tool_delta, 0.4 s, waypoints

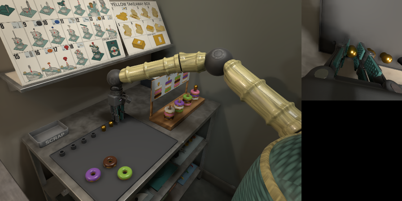R -160 606 876, 0 100 -1, -63 -1 -77, 23. Base. Camera 647, 2 49 87, 100 -4 0

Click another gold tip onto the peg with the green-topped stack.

R550487438500500500477 B500500500
